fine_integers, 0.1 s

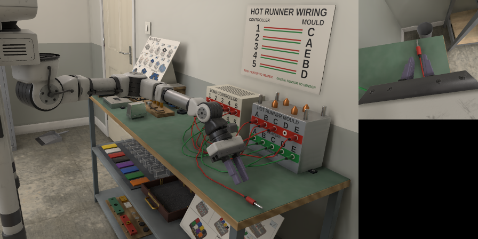R 713 -396 56, 7 -69 -72, -100 -10 -1, 21. Base. Camera 147 -995 505, 48 82 -32, 87 -50 3
71278,-39552,5630,18687,-16958,7618,2132,0,0,0

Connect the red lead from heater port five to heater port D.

71311,-39951,5330,18692,-16956,7621,2132,21,-2,0
